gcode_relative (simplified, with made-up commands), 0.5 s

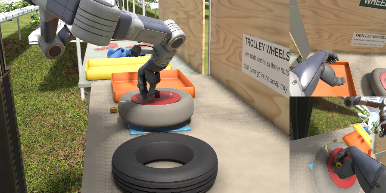R 411 -119 111, 0 -1 -100, -40 92 0, 13, tips 19 32 123, 23 56 124, 6 64 125, -10 42 56, -22 42 51. L 461 293 241, 23 -64 -73, -96 -28 -6, 63, tips 15 -8 124, 21 -86 125, 4 -86 125, -12 -87 122, -28 -89 109. Base. Camera 287 -1257 457, 9 95 -29, 99 -11 -3

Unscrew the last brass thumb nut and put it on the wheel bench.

T1 G91 G1 X1.2 Y0.3 Z-1.3 A0.3 B0.0 C64.3 S0.3
T1 M100 (thumb) 7.3 0.3 0.1
T1 M100 (index) -0.7 -1.9 -1.4
T1 M100 (middle) 0.4 1.7 1.1
T1 M100 (ring) 0.6 1.4 -0.6
T2 G91 G1 X0.9 Y-0.2 Z-0.3 A0.0 B0.0 C0.0 S63.8
